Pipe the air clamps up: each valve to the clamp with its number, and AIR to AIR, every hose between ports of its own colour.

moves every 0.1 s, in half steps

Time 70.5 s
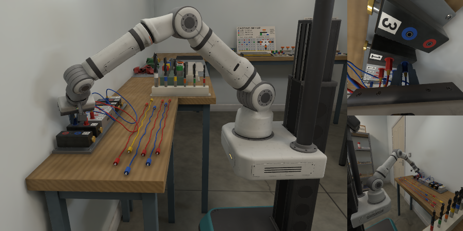C518 R409581488466577555415500447013e508499485

R501496502
R501494502503500501500
hold
hold
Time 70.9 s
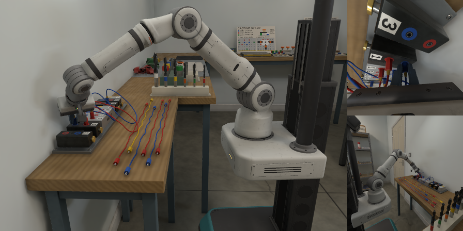C518 R409581488466576555415501447013e508499485

R501494502500500500510
hold
hold
hold
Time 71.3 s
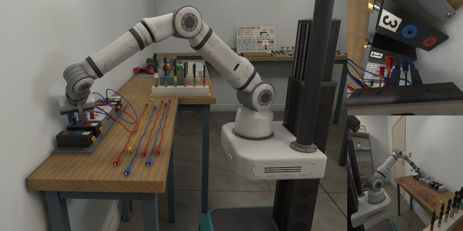C518 R409580488466576555415500447023e508498485

R502498496
R511478482
R521454465
R534428446492504498500
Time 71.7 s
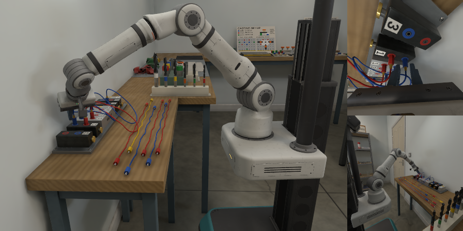C518 R412575483466576555415501447023e510497484

R541416438479508496500
R546418439463512491500
R549430445452514488500
R553444452446516487500
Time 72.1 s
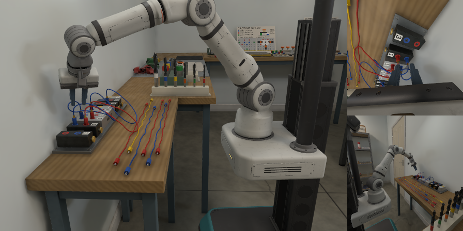C518 R422559471475590535411493455023e519489486

R559458455445516485500
R565472461444518486500
R571482467444518486500
R574492472444518486500
